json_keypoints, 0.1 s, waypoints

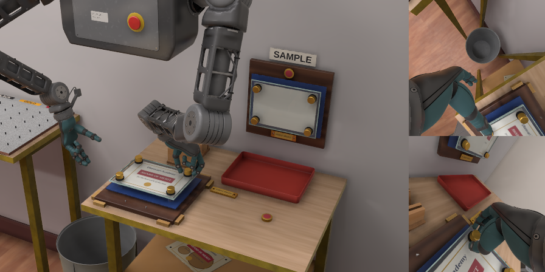R 148 -85 74, -1 0 -100, 29 -96 0, 30, tips 15 24 124, 24 69 126, 5 68 125, -10 41 59. L 89 241 94, 0 -87 -50, 0 -50 87, 96, tips 15 12 123, 24 -106 124, 6 -106 125, -10 -41 66. Base. Camera -1231 -764 1025, 80 36 -47, 42 -91 1
{"right": {"points": [149.2, -84.5, 193.7, 141.1, -60.9, 73.7, 155.7, -108.5, 73.7], "thumb": [15.1, 23.9, 124.2], "index": [23.7, 69.3, 125.6], "middle": [5.4, 68.2, 124.9], "ring": [-9.9, 41.4, 59.2]}, "left": {"points": [89.5, 344.9, 154.2, 88.9, 212.0, 144.4, 89.0, 270.0, 44.0], "thumb": [14.8, 12.1, 123.0], "index": [24.0, -106.1, 124.1], "middle": [6.5, -105.9, 125.1], "ring": [-9.9, -40.7, 65.5]}, "base": [0.0, 0.0, 0.000]}

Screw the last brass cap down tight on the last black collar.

{"right": {"points": [149.0, -84.6, 193.6, 132.5, -65.6, 73.6, 164.2, -104.6, 73.6], "thumb": [15.1, 22.5, 124.3], "middle": [6.3, 69.6, 124.9], "ring": [-9.9, 40.4, 65.2]}, "left": {"points": [88.5, 344.2, 154.3, 87.9, 211.3, 144.5, 87.9, 269.3, 44.1], "index": [24.0, -106.3, 124.6], "middle": [6.4, -106.0, 124.7], "ring": [-9.9, -40.5, 65.0]}, "base": [0.0, -0.1, 0.000]}
